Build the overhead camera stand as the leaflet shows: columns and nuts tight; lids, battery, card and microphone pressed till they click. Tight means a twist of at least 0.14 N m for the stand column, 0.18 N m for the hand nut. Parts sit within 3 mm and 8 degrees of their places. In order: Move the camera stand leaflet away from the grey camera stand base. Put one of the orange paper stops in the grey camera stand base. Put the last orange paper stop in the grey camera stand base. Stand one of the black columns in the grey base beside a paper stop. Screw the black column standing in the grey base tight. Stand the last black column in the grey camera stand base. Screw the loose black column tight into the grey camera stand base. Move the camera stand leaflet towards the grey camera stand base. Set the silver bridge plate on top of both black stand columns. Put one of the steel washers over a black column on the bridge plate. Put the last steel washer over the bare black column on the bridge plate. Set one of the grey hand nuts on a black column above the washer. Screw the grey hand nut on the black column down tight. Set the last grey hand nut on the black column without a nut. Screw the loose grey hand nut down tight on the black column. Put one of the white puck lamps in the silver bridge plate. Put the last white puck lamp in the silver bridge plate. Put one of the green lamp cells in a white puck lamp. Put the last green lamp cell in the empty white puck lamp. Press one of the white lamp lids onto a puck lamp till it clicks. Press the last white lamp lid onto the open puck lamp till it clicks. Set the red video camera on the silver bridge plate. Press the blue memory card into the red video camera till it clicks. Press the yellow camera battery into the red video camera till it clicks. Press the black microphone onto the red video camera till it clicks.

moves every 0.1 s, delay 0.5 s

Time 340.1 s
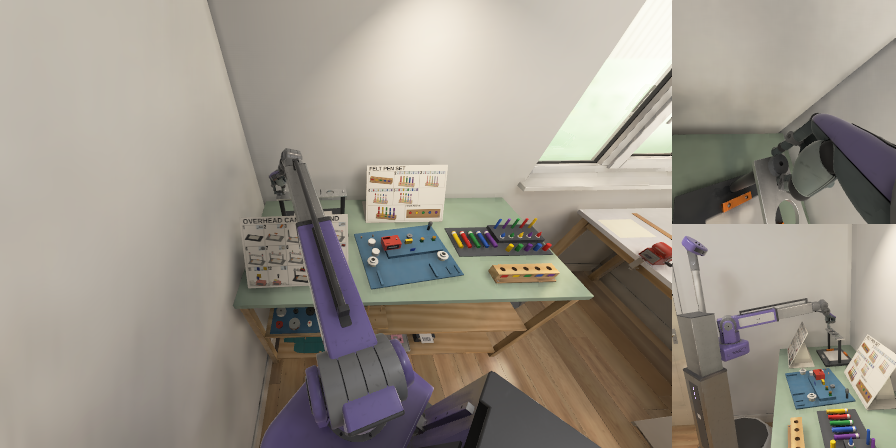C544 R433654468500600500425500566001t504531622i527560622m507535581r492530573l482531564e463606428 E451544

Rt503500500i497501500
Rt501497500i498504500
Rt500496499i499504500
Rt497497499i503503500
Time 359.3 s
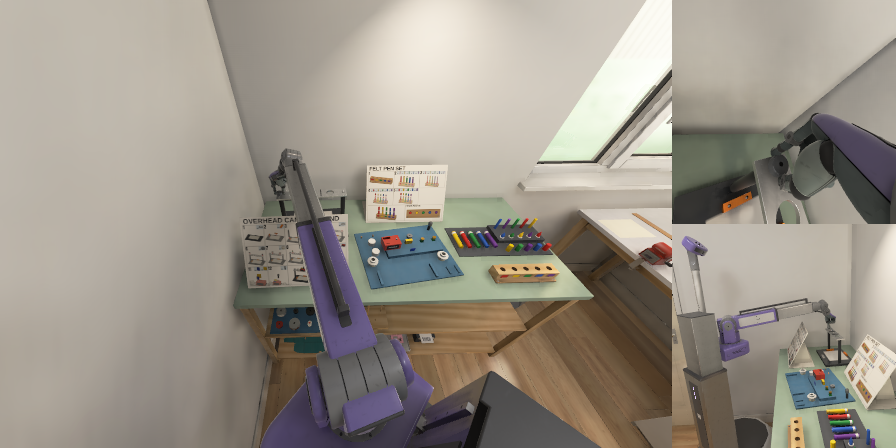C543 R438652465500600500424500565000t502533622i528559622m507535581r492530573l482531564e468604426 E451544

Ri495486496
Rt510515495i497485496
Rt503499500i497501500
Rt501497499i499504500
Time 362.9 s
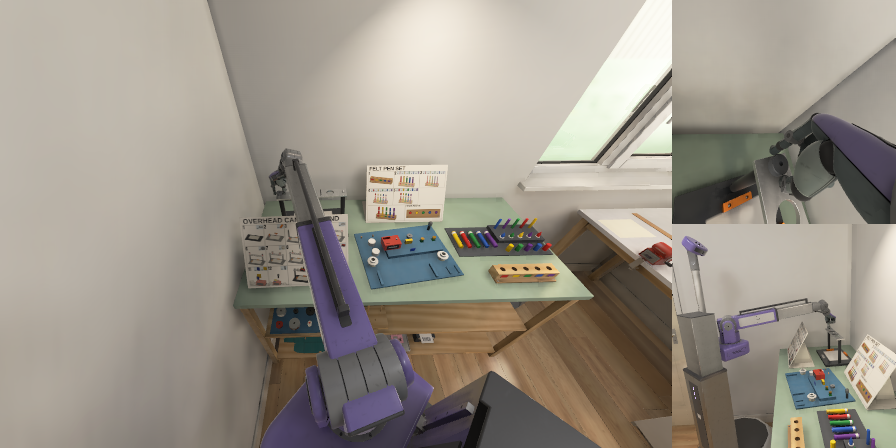C544 R433655468500600500425500566000t500533622i531559622m507535581r492530573l482531564e463607428 E451544

Rt514511496i493489496
Rt514512495i493488496
Rt513513495i494487496
Ri495486496
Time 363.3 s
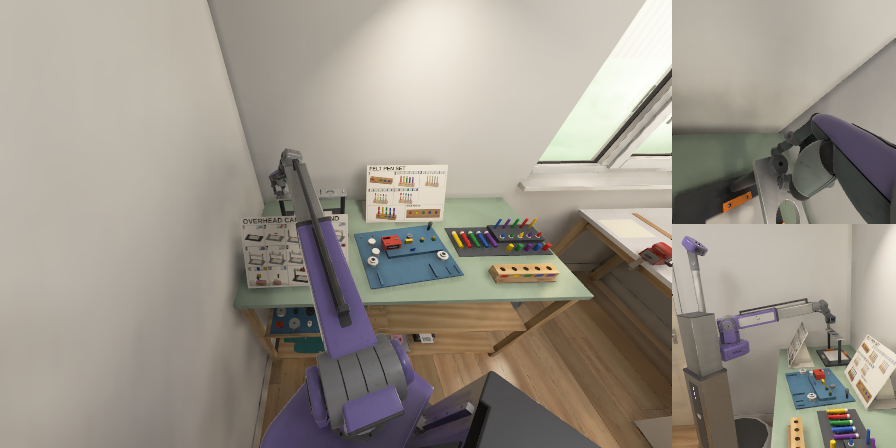C544 R433655468500600500425500566000t503532622i528559622m507535581r492530573l482531564e463607428 E451544

Rt509516495
Rt503499500i498501500
Rt501496499i500504500
R500499499t500496499i501504500
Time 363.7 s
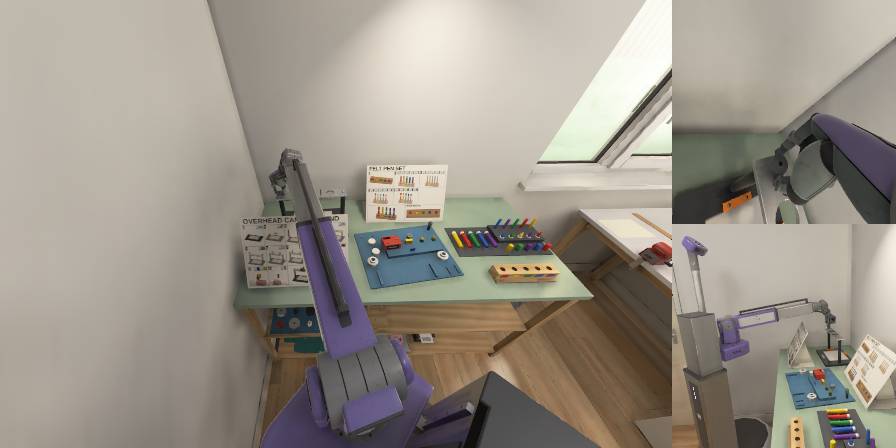C544 R433655468500600500425500566006t510528622i521564623m507535581r492530573l482531564e463607428 E451544

Rt495498500i504503500
Rt489501500i510499500
R501499499t485505500i514495500
Rt487507500i513493500
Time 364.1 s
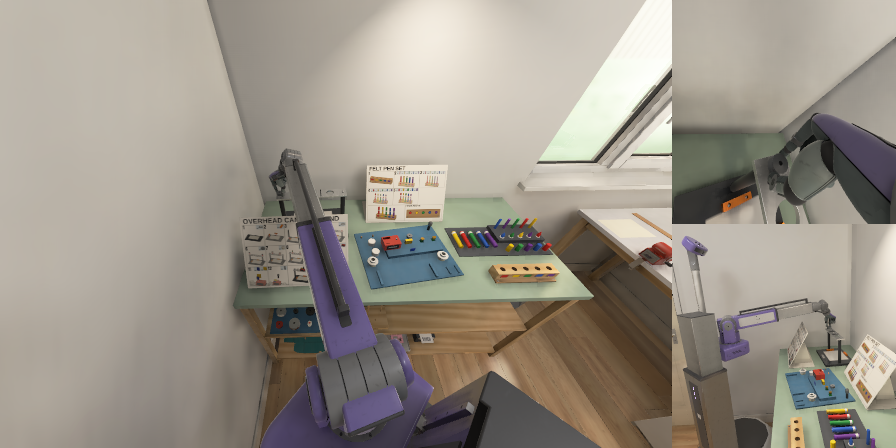C544 R433655468500600500425500566010t516526622i515566623m507535581r492530573l482531564e463607428 E451544

Rt495509500i505492499
Rt504512499i496488498
Rt510514497i491485496
Rt512509499i493488497
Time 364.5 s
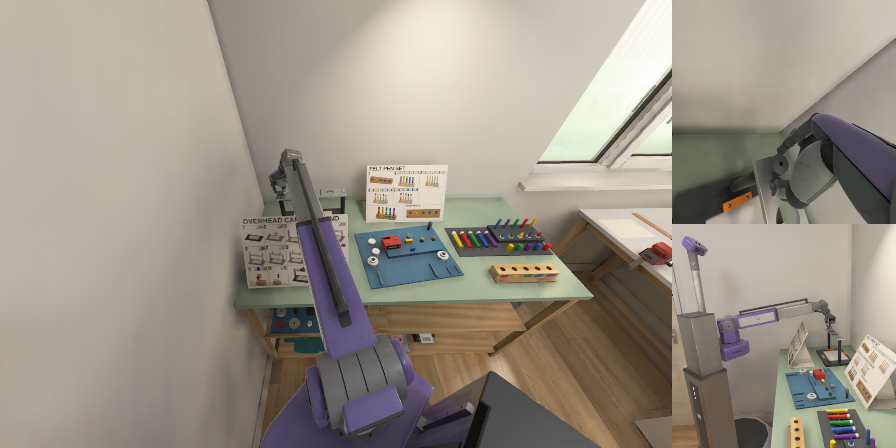C544 R433655468500600500425500566013t508524622i523568623m507535581r492530573l482531564e463607428 E451544

Ri494489497
Rt512509498i494489497
Rt513510497i493489497
Rt514510496i493489496
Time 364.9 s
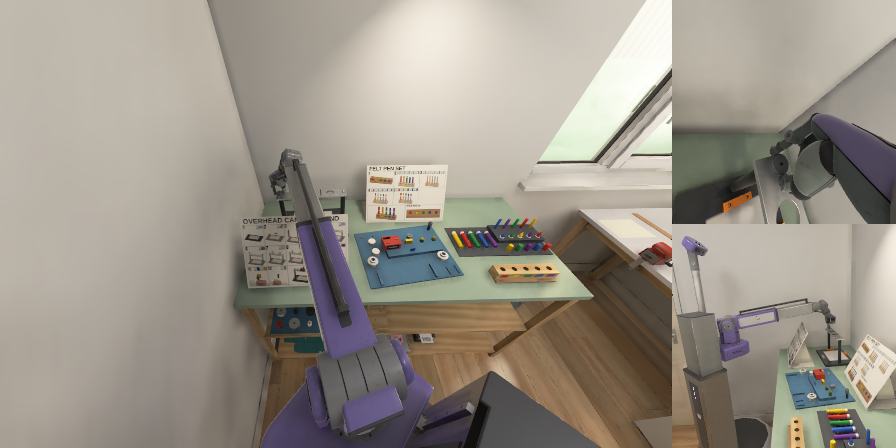C544 R433655468500600500425500566000t501534622i530559622m507535581r492530573l482531564e463607428 E451544

Rt514512496i493489496
Rt514513495i494487496
Rt512514495i494486496
Rt510515494
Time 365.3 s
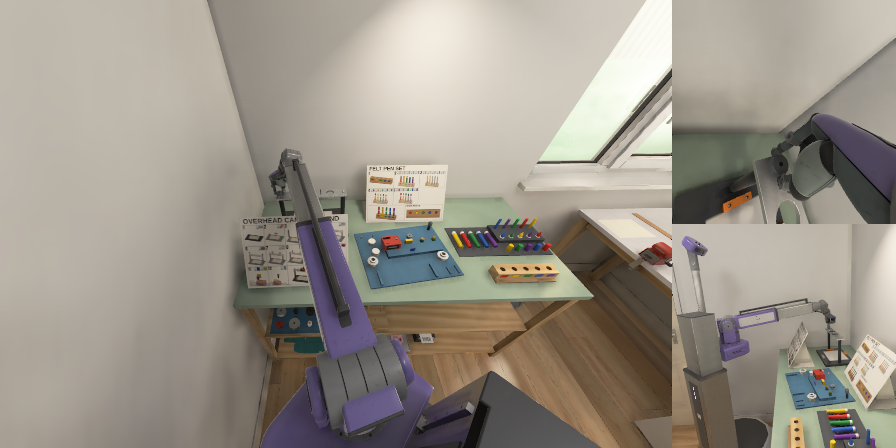C543 R438652465500600500424500565000t503532622i528559622m507535581r492530573l482531564e469604426 E451544

Rt504499499i496500499
Rt502497499i499503500
Rt501496500i500504500
Rt498497500i503503500
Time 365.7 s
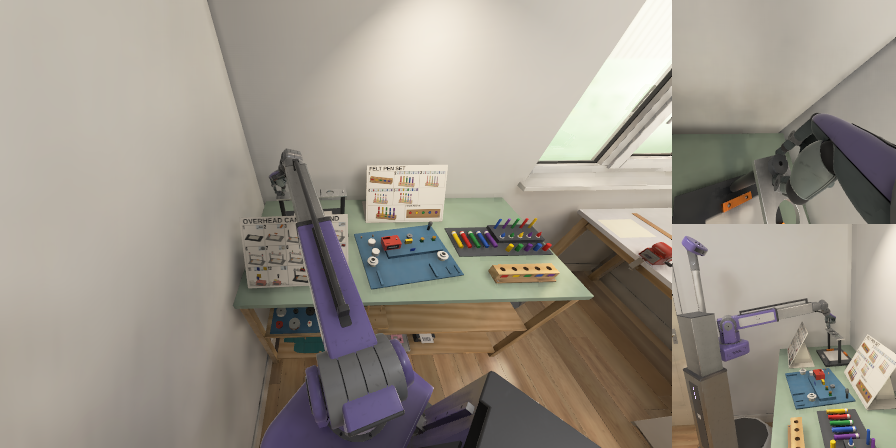C544 R433655468500600500425500566007t511528622i521564623m507535581r492530573l482531564e463607428 E451544

Rt491499500i508501500
Rt486504500i513497500
Rt485507500i514493500
Rt491508500i508492500
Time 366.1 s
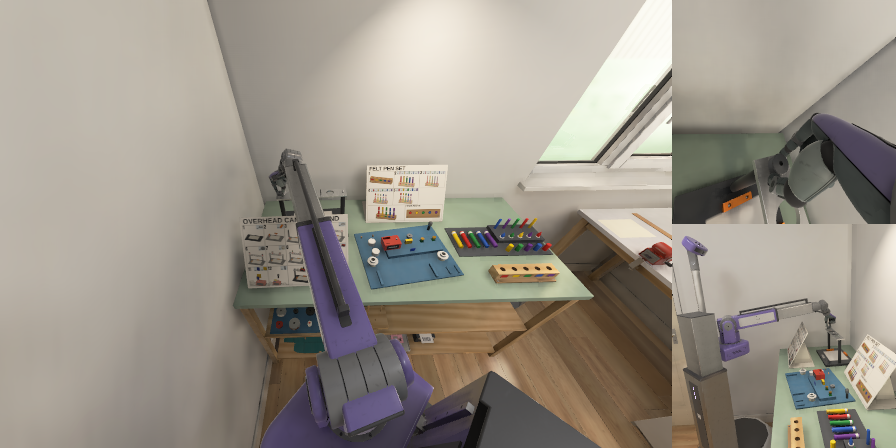C544 R433655468500600500425500566011t515525621i515567623m507535581r492530573l482531564e463607428 E451544

Rt501510499i500490498
Rt509514498i493486497
Rt511514497i492486496
Rt512509499i493489497
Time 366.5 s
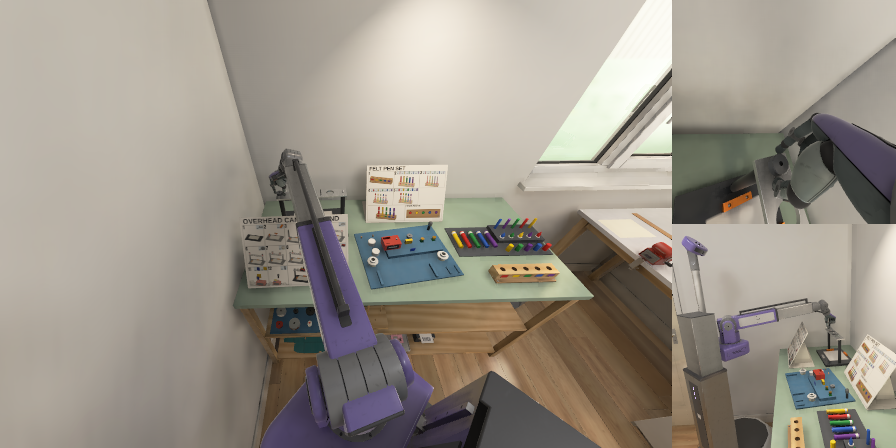C544 R433655468500600500425500566011t504525622i527567623m507535581r492530573l482531564e463607428 E451544

hold
Rt513509498i493489497
Rt513510496i493489496
Rt514511496i493489496
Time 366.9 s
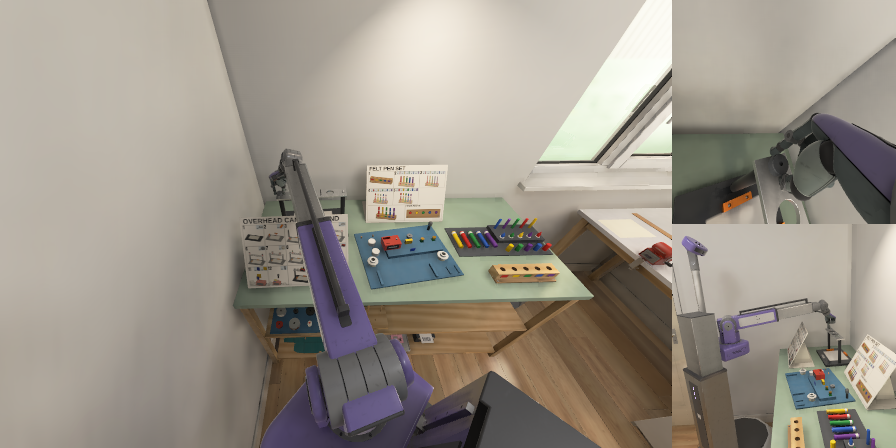C544 R433655468500600500425500566000t501534621i530559622m507535581r492530573l482531564e463607428 E451544

Rt514512495i494488496
Rt513513495i494486496
hold
Rt509515495
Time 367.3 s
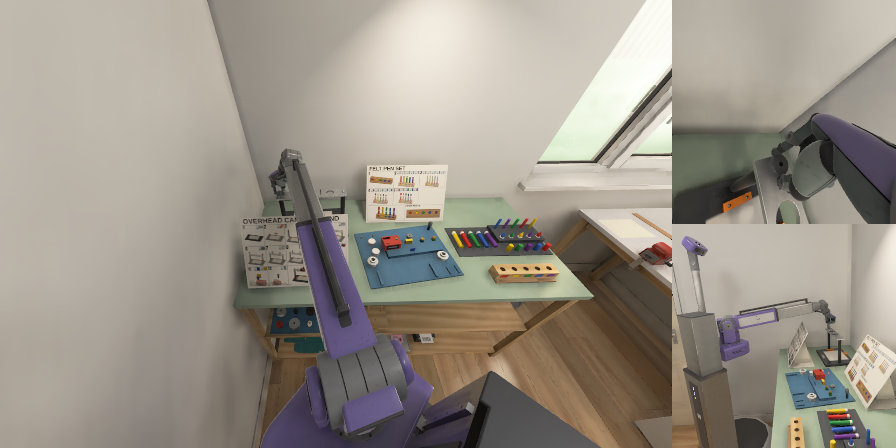C543 R438652465500600500424500565002t503531622i527560622m507535581r492530573l482531564e469604426 E451544

Rt503498500i498502500
Rt502495500i499505500
Rt500496500i500504500
Rt494498500i505502500
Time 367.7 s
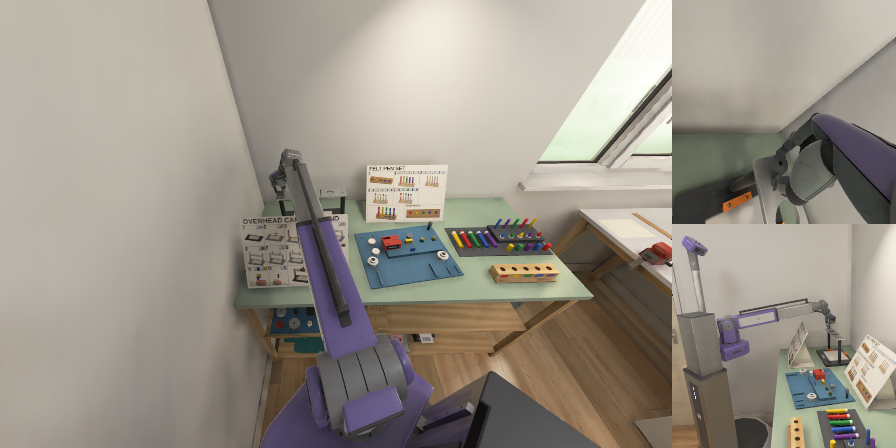C544 R433655468500600500425500566007t512528622i519565623m507535581r492530573l482531564e463607428 E451544

Rt487502500i511498500
Rt485506500i515494500
Rt489508499i511492499
Rt497509499i503491499
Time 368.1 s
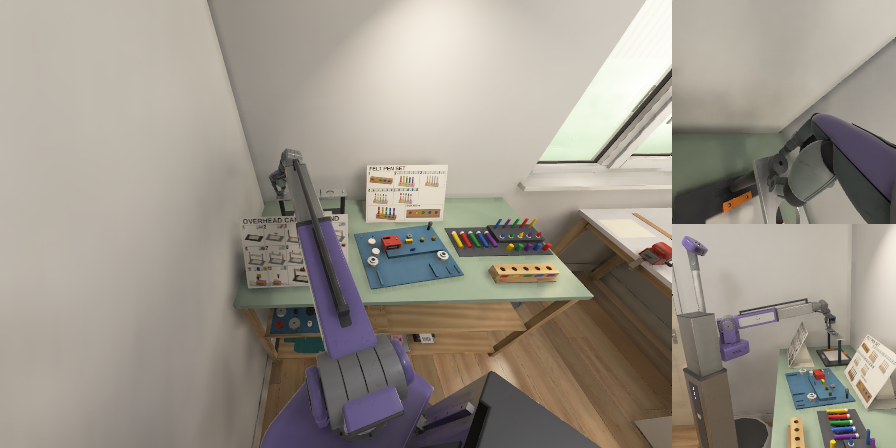C544 R433655468500600500425500566012t516524622i516568623m507535581r492530573l482531564e463607428 E451544

Rt506512498i495488497
Rt511514498i492486496
Rt512509499i493489497
hold
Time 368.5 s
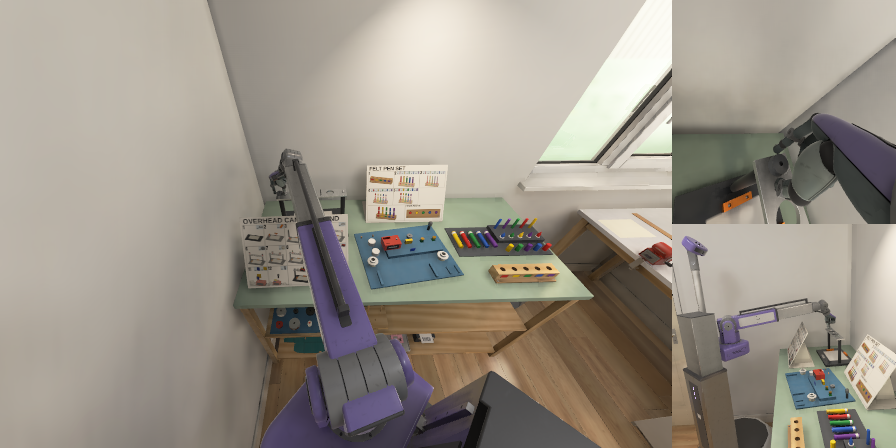C544 R433655468500600500425500566009t502527622i530565623m507535581r492530573l482531564e463607428 E451544

Rt512509498i493489497
Rt512510496i493488496
Rt513510496i493488496
Rt513512496i493488496
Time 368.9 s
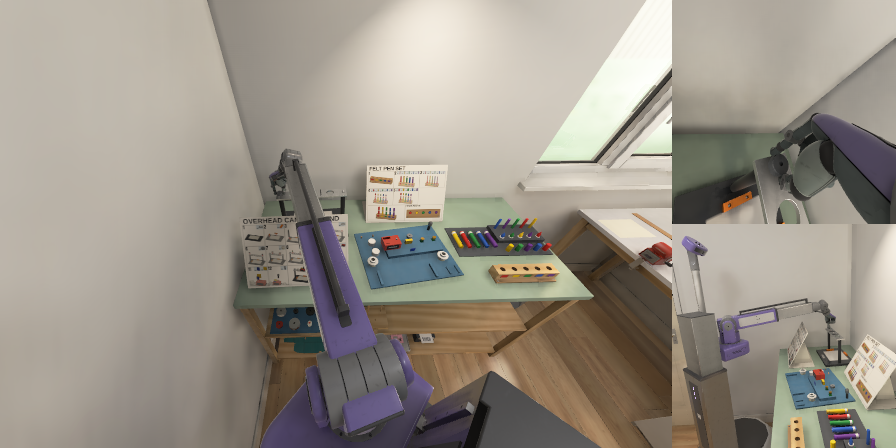C544 R433655468500600500425500566000t501534621i530559622m507535581r492530573l482531564e463607428 E451544

Rt513513495i493487496
Rt512514495
Ri497485496
Rt503499500i497501500
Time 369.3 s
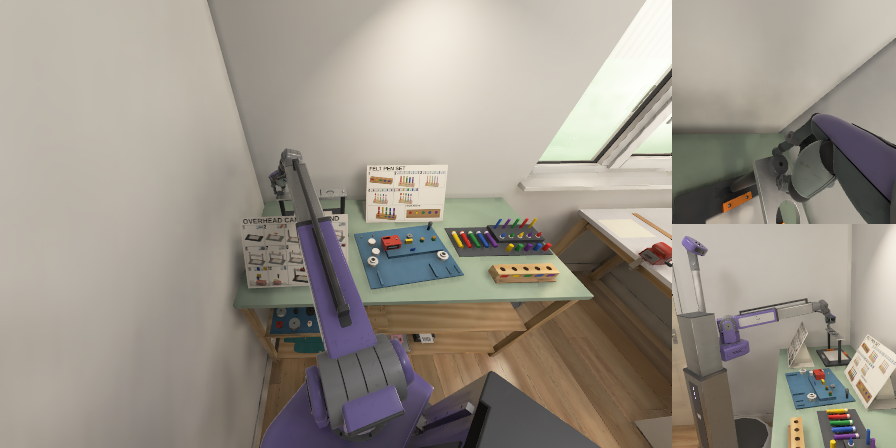C544 R433655468500600500425500566003t505531622i526561623m507535581r492530573l482531564e463607428 E451544

Rt501496500i498503500
Rt501495499i500504500
Rt497497499i504503500
Rt491500500i510500500
